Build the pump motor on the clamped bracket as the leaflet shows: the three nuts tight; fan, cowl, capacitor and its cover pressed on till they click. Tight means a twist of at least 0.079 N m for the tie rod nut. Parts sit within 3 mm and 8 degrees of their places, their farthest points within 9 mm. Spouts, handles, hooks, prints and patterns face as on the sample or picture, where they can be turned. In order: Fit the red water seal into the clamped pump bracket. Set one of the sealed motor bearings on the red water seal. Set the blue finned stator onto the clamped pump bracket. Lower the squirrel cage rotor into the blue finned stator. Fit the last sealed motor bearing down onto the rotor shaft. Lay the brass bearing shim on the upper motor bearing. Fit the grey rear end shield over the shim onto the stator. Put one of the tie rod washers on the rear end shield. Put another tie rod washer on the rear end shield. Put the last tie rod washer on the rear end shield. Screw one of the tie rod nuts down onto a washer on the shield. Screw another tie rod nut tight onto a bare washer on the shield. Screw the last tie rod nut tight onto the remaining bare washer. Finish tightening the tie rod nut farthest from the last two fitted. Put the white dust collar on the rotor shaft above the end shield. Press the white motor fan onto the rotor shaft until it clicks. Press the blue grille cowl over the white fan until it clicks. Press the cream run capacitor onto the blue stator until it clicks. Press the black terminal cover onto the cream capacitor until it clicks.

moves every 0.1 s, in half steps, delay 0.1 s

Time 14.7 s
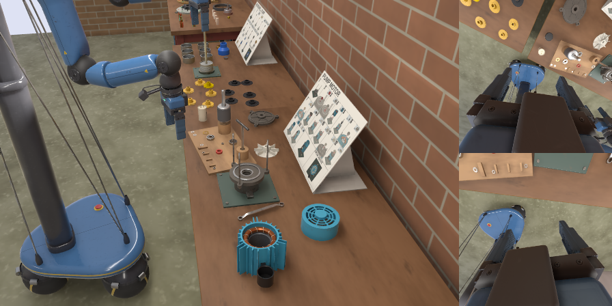C533 R452670552500600500544500410094e377625577 L467623678500600500544500410094e391588678

hold
R497494499 L498500501
R493486498500502500500 L494500502500500500460
R479486495500504500500 L485514506500492500460
R463492492500506500500 L474534512500478500460
R460500491500506500500 L462552518500458500472
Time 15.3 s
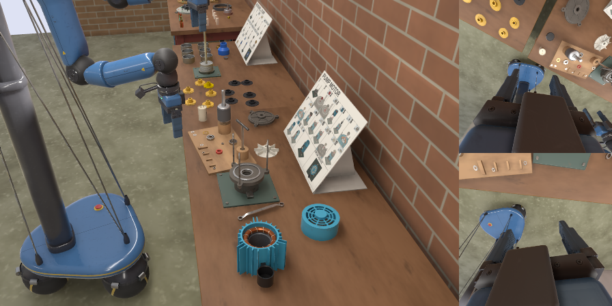C533 R449668551500600500542500409094e376625577 L465626679500600500548500412058e390590678

R468508495500506500500 L448564526500440500500
R482510498 L443564530500448500500
L445556531500474500500
L458546524500490500500
R500500500 L473534514
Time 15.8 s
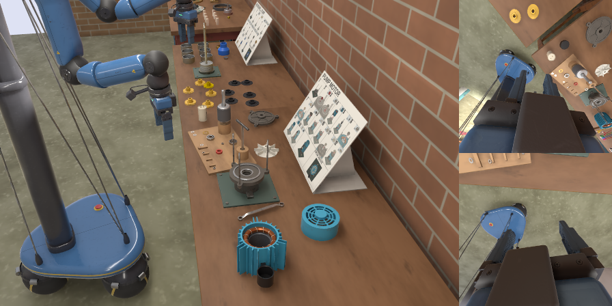C533 R443669550500600500539500408094e370626579 L451642686500600500577500437037e376605682

L488520507
hold
L498500501
hold
hold
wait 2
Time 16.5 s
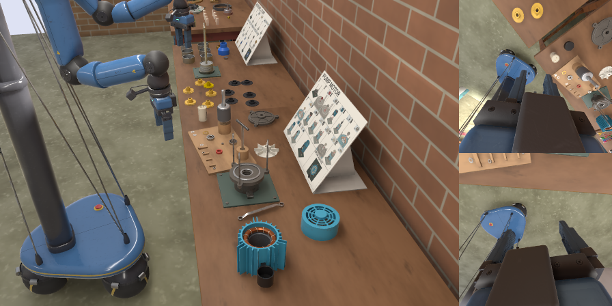C533 R443669550500600500539500408094e370626579 L449646688500600500578500437037e372608682

B501495498
B504487495
B507479492
B509471489
B511463485
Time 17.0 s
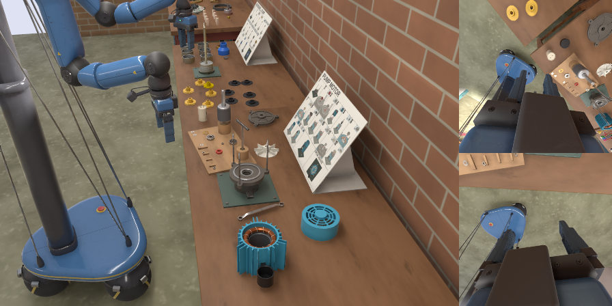C533 R446668543500600500537499407094e373626575 L454645681500600500577500436037e376608678

B513456483
B514451481
B515447479
B517442477
R499500498 B518439476
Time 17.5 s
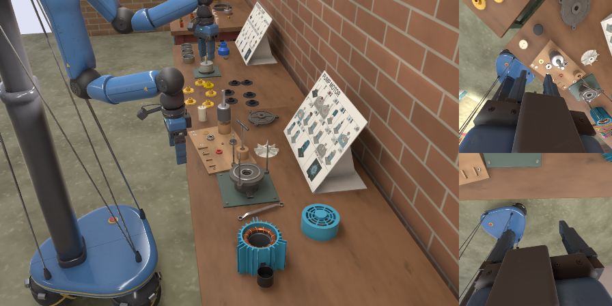C533 R459669513500600500530500405094e387626552 L477646650500600500572500430037e397608654

B518437475
B518435474
B519434474
B518436475
B518439476
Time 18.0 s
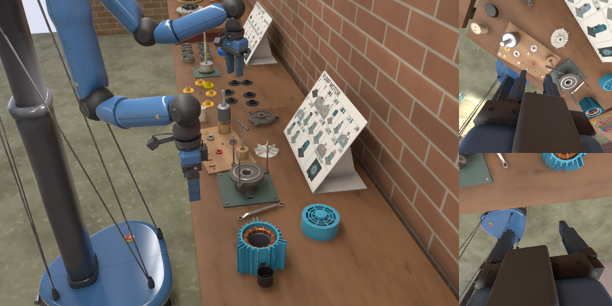C533 R472669471500600500520500402094e404626517 L504646605500600500564500423037e425608618

B517442477
B516445478
B514450480
B513456483
B511463486
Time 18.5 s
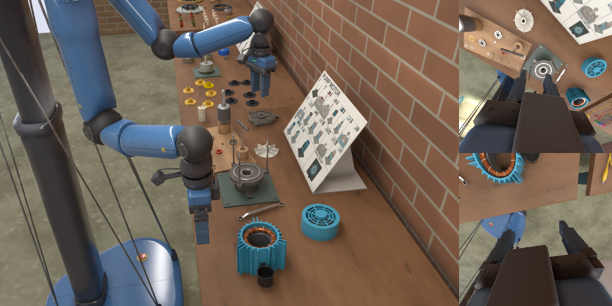C533 R480670434500600500512500401094e417626485 L523646565500600500558501418037e446608584

B509470488
B507478491
B505486494
B502494497
hold
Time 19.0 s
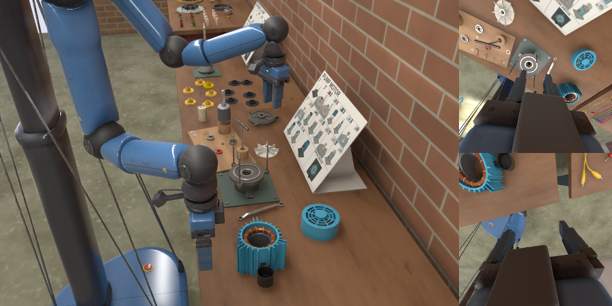C533 R482670418500600500508500400094e422626469 L530646548500600501555501416037e455608567

hold
hold
hold
hold
L496500501
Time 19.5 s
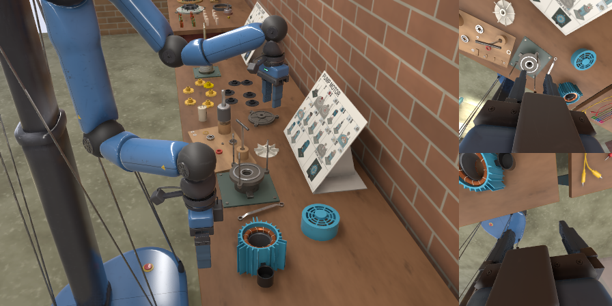C533 R481669419500600500508500400094e421626469 L529646549500600500555500416037e455608567

L489504511
L477520525
L465538539
L454554549
L447566554
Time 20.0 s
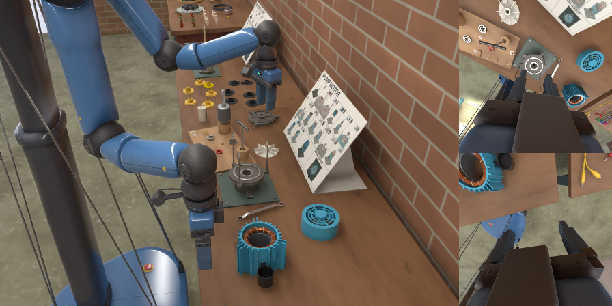C533 R482669419500600500508500400094e422626469 L524652555500600500555500416037e450612570

L447574554
L449576553
L448574556
L445570559
L441564560
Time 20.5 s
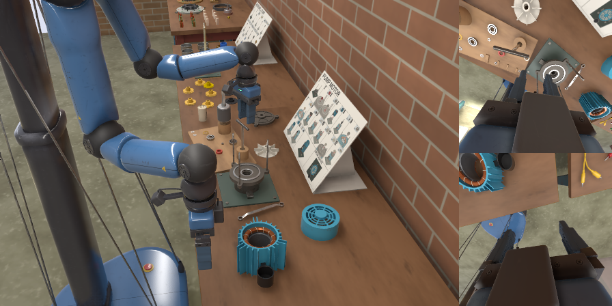C533 R482669419500600500508500400094e422626469 L510670569500600500555500416037e432621577

L440562563
L441566560
L444570557
L449576553
L455582546
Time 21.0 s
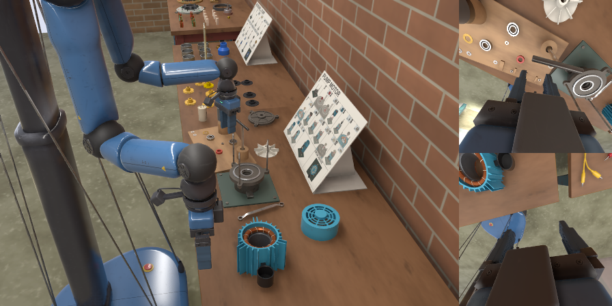C533 R482669419500600500508500400094e422626469 L493692587500600500555500416037e415625581

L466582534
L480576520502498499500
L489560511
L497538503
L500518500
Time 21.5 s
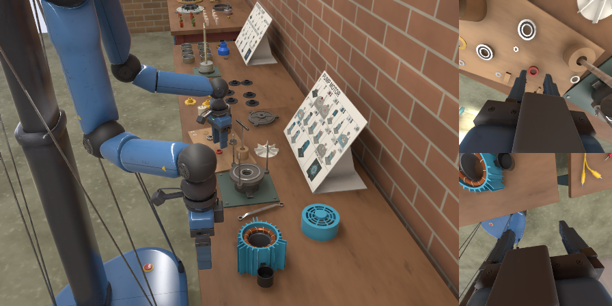C533 R482669419500600500508500400094e422626469 L486712594500600500555500417037e412626582

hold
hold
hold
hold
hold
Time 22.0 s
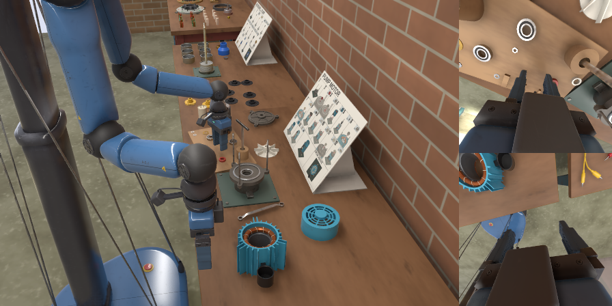C533 R482669419500600500508500400094e422626469 L486713594500600500555500417037e412626582

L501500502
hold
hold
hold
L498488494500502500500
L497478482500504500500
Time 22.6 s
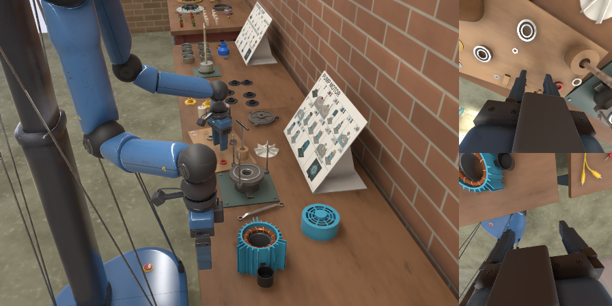C533 R482669419500600500508500400094e422626469 L486713594500600500555500417037e412626582

L499480458500510500500
L502486437498514501500
L512496434498514501500
L519508442500512500500
L514518463500508500500
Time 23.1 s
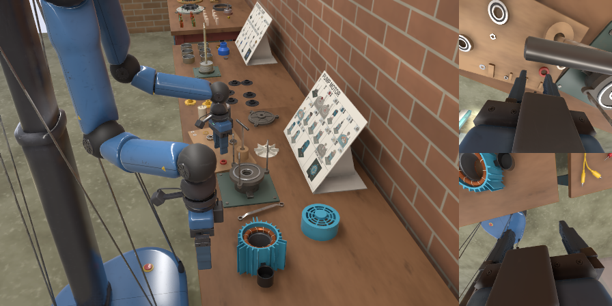C533 R482669419500600500508500400094e422626469 L488709580500600500546500411037e411626580

L506522483
L502514495
hold
hold
hold
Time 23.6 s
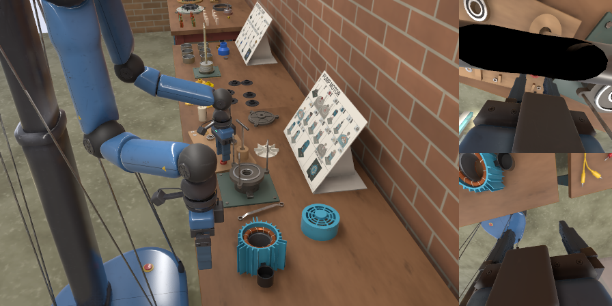C533 R482669419500600500508500400094e422626469 L489713576500600500544500410037e415625579

L500514500
L500526500497502499500
L500526500
L501520502500500500500
L500510500
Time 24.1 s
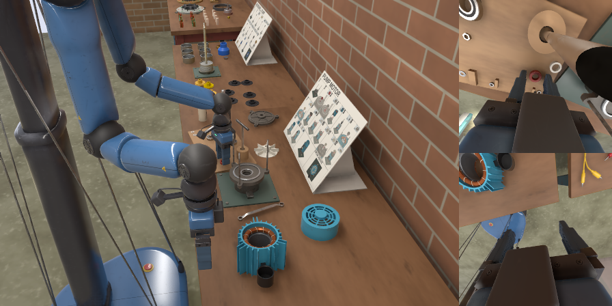C533 R482669419500600500508500400094e422626469 L489718576500600499543499410037e416625580

hold
hold
L498500501500500500487
hold
hold
hold
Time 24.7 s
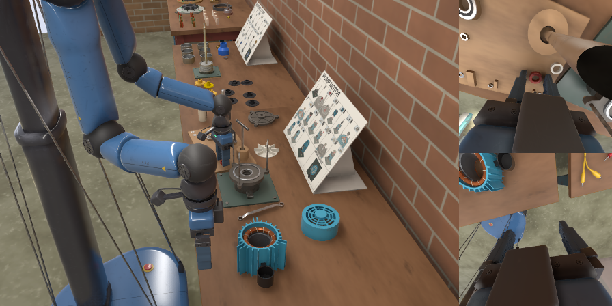C533 R482669419500600500508500400094e422626469 L489719576500600499543500410036e417625579

L500498500500500500497
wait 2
L500500500
hold
L500496500
L500480500
L496462495
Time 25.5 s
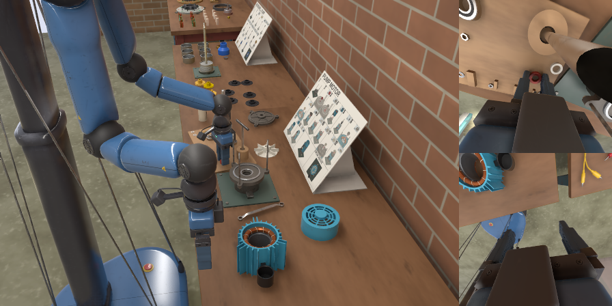C533 R482669419500600500508500400094e422626469 L489718576500600499543499410026e417625579

L486444480500504500500
L476432460500510500500
L471430440500512500500
L475436422500514500500
L490446410500514500500
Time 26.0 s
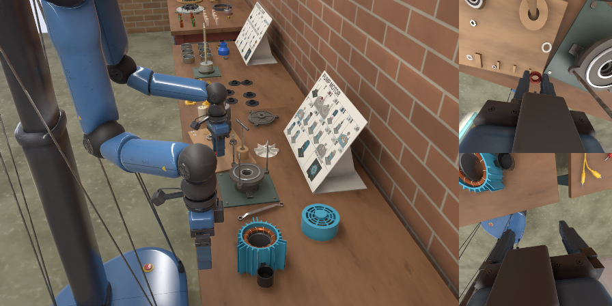C533 R482669419500600500508500400094e422626469 L485703568500600500538500407026e407626579

L510456407498514501500
L534470415499514503500
L554482428499514503500
L575492451498512501500
L588502472498512501500
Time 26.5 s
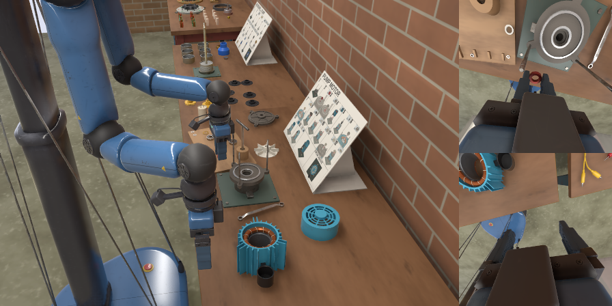C533 R482669419500600500508500400094e422626469 L490692545500600500525500403026e416625574

L585516488500512500500
L570528499499510498500
L539532502499508498500
L516530503
L503518501499502498500
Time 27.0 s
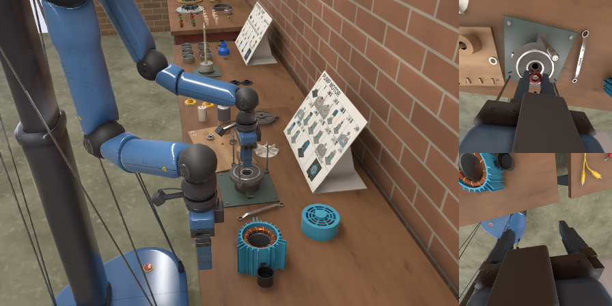C533 R482669419500600500508500400094e422626469 L509698541499600499515499401026e437618568

L500506500
hold
hold
L498512501501500502500
L494524500
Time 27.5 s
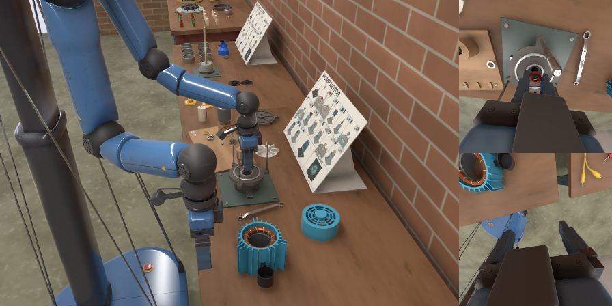C533 R482669419500600500508500400094e422626469 L510700542500600499514499401026e438618567

L496522500
L498518501
hold
hold
L500500500
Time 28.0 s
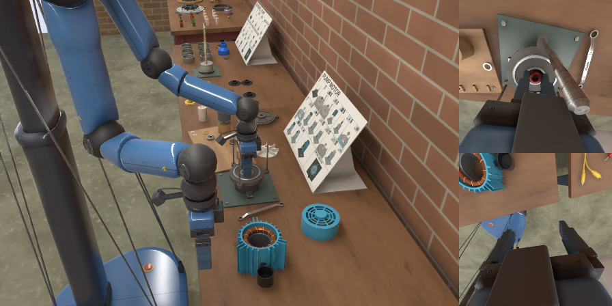C533 R482669419500600500508500400094e422626469 L509705542499600499514499401026e440617567

hold
L500498500500500500508
hold
hold
hold
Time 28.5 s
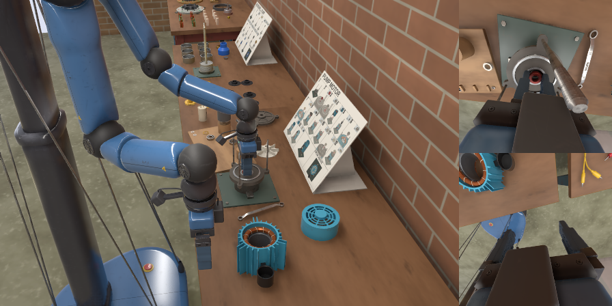C533 R482669419500600500508500400094e422626469 L509705542499600499514499401026e440617567

hold
hold
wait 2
L500492500502500499500
L503486501501500497466
hold
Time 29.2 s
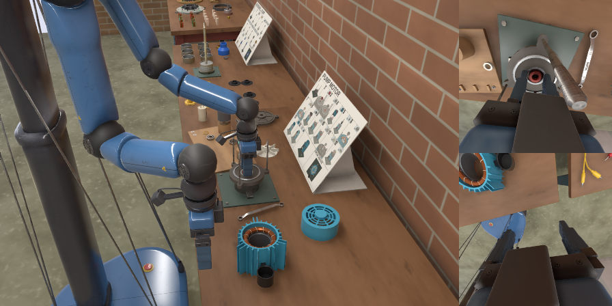C533 R482669419500600500508500400094e422626469 L509705542500600500514500401034e439617567

hold
L498498501
L500498500
hold
hold
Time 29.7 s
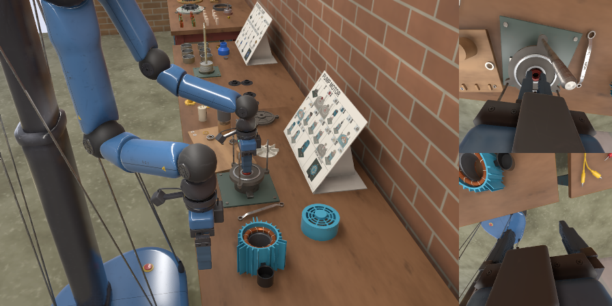C533 R482669419500600500508500400094e422626469 L509703542500600500514500401008e438618567

hold
L500500500
L500506500
L500512500
L498516501
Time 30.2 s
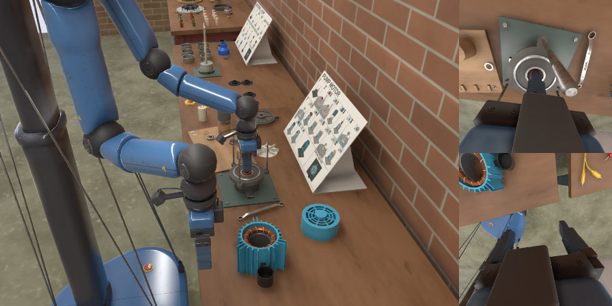C533 R482669419500600500508500400094e422626469 L509704542500600500514500401000e439617567

L498516501
L496522501
L494526502
L493528503
L493536503
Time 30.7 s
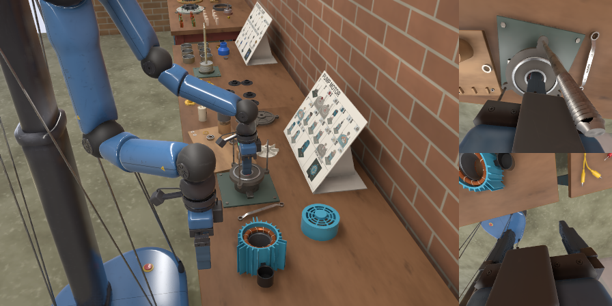C533 R481669419500600500508500400094e422626469 L510707542501600500514500401000e441616566

L493538503
hold
hold
L494520502
L496500501
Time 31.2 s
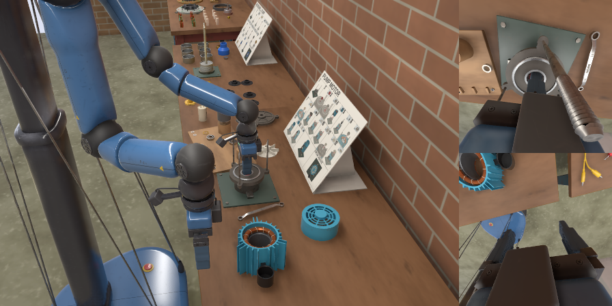C533 R481669419500600500508500400094e421626469 L510707542500600500514500401000e442616566

L498474505
L501448515499498498540
L498442541499492498540
L495450568500482500540
L490466587500468500540
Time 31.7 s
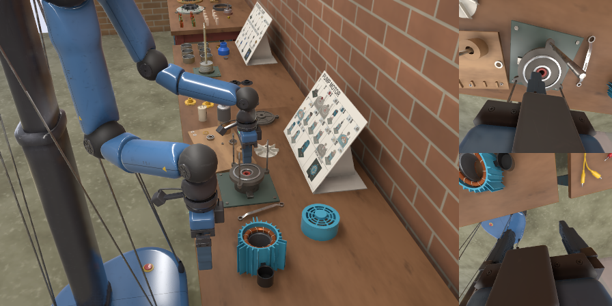C533 R482669418500600500508500400094e422626469 L510697548500600500519500402003e436619569

L481480599500456500533
L464496599501452502500
L449508592503450501500
L438516585502450499500
L434520580500452500500
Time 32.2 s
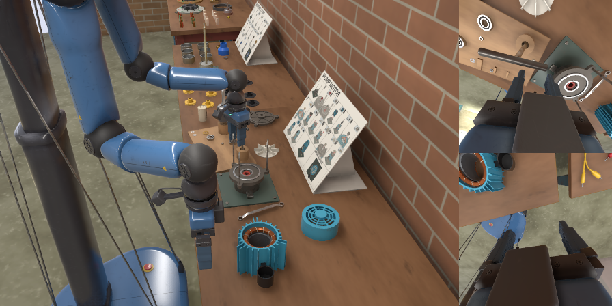C533 R482669419500600500508500400094e422626469 L500695574500600500558500419043e423624578

L434524580500452500500
L437526583502450499500
L445528587503450501500
L453526590501452502500
L458526593501452502500
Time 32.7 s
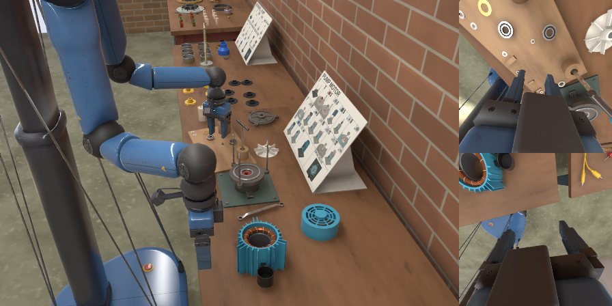C533 R482669419500600500508500400094e422626469 L483701598500600500589500455043e407626581

L467526594502456499500
L476528584502472499500
L483530568
L492530541
L498528518
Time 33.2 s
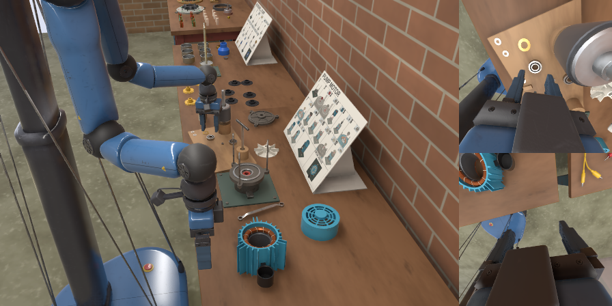C533 R482669419500600500508500400094e422626469 L475709620500600500598500480043e408626583

L500516504
hold
hold
hold
L502512499
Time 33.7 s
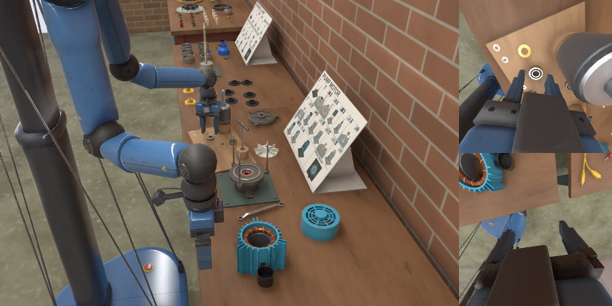C533 R482669419500600500508500400094e422626469 L475712621500600500598500480043e409626584

L503526497500498500500
L503526497
L502520499
L500510500
hold
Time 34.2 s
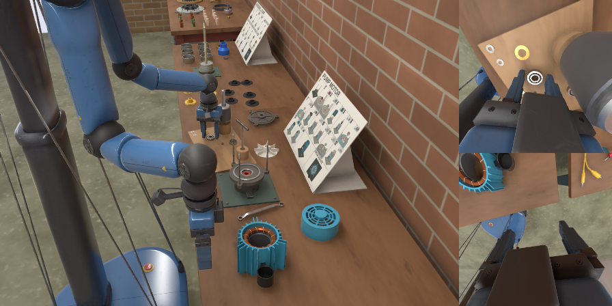C533 R482669419500600500508500400094e422626469 L476718620500600500598500481043e412626585

hold
L500500500500500500478
hold
hold
hold
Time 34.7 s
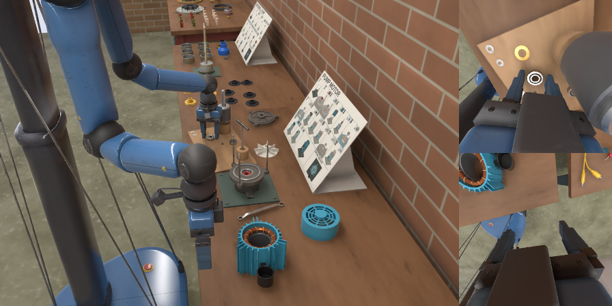C533 R482669419500600500508500400094e422626469 L476718620500600500598500481043e412626585

hold
hold
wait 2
L500482500
L500464496
L502456478
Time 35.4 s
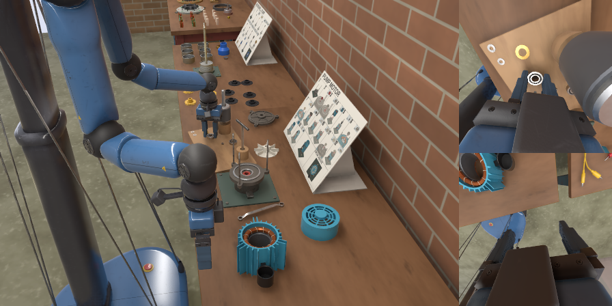C533 R482669419500600500508500400094e422626469 L476715620500600501598500481031e411626585

L505454456
L507454433
L509458416498502501500
L509464405498506501500
L509470403498512501500
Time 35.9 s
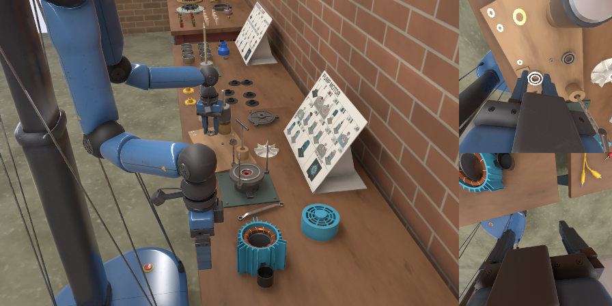C533 R482669419500600500508500400094e422626469 L478703603500600501598500479031e404626581

L506474402498522501500
L505474400498528501500
L505476400497530499500
L507478399498532501500
L509480398500532500500
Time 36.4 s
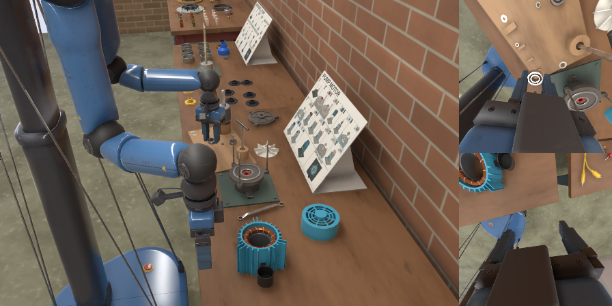C533 R482669419500600500508500400094e422626469 L479696576500600501590500457031e400626580

L516480400500532500500
L526480403498532501500
L533482406498532501500
L547488421498530501500
L560494437498528501500
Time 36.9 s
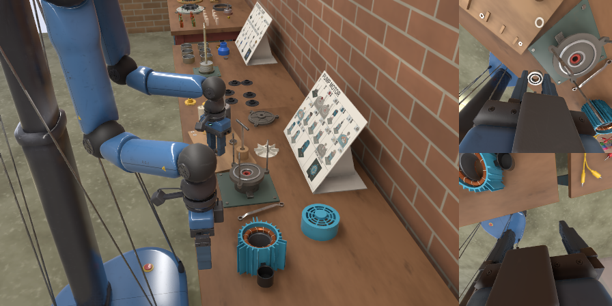C533 R482669419500600500508500400094e422626469 L486691549500600501573501432031e410626577

L577502461497528499500
L588512478499528498500
L579526494500524500500
L561534503500518500500
L534536505499510498500
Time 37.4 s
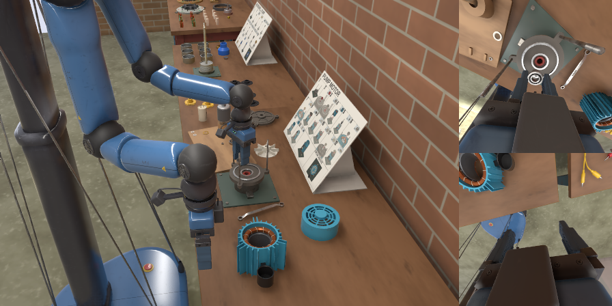C533 R482669419500600500508500400094e422626469 L507695541499600501554501416031e432620569

L512530504
L501518502
L498504501
hold
hold
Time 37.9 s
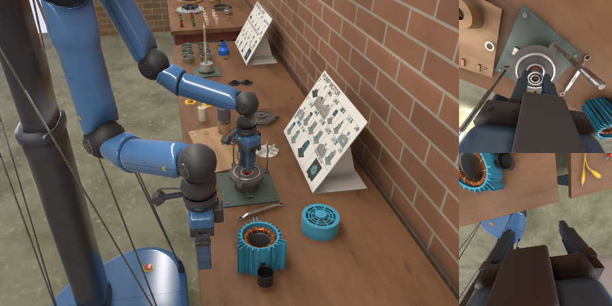C533 R482669419500600500508500400094e422626469 L510700542500600500552500414031e437618567

L500510500
L500520500
L500522500
L498518501
L496518501
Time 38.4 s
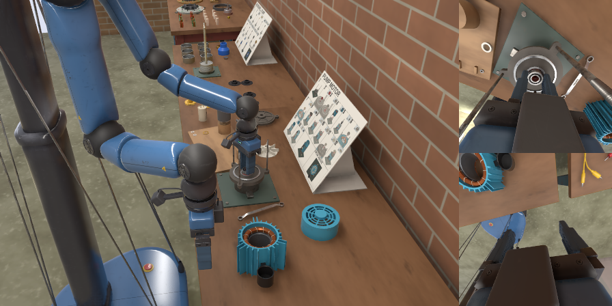C533 R482669419500600500508500400094e422626469 L510704542500600500552500414031e439617567

L496522501
L493532503
L493538503
L493534505
L493534505
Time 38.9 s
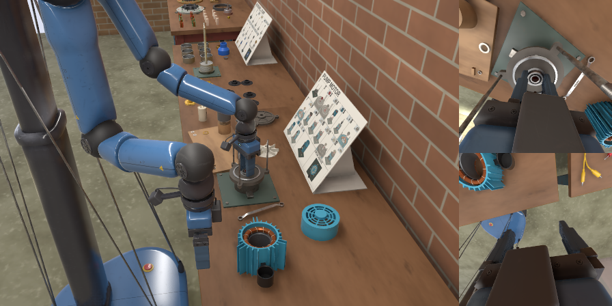C533 R481669419501600500508500400094e421626469 L510706542501600500552499414031e440616566

hold
hold
L495526504
L497518503
L498510501
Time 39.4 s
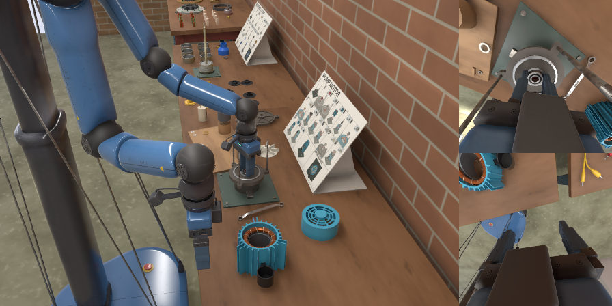C533 R481669419500600500508500400094e421626469 L510706542501600500552500414031e440616566

L500504500501500502510
L500500500501500502509
hold
hold
hold
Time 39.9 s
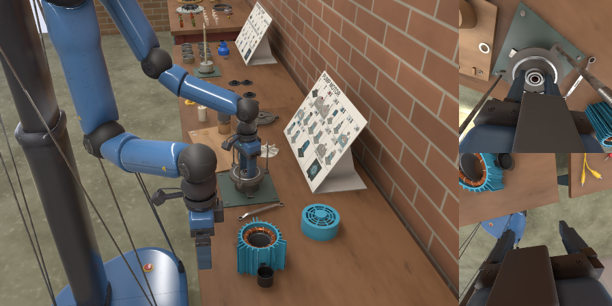C533 R482669419500600500508500400094e422626469 L510706542500600500552500414041e440617566

hold
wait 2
R502496506 L498480501
R507494512500498500460 L494460500
R516500526500490500460 L474450499500496500500
R524512542500482500460 L449446500500488500500
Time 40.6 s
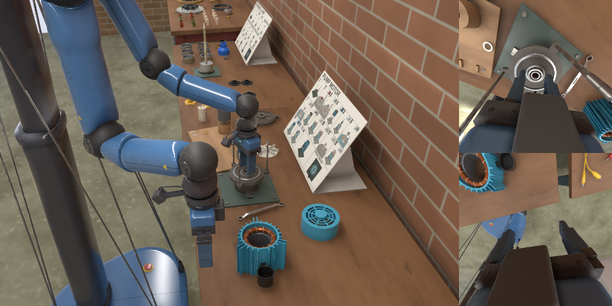C533 R482668420500600500509500400094e422626469 L509701542500600500552500414040e437618567

R533522560500474500500 L427450510500478500500
R541528570500468500500 L414462528500472500500
R543532576502464499468 L421474551500468500500
R545532579502464499500 L435484571500468500500
R546532579499464498500 L449494587500468500500
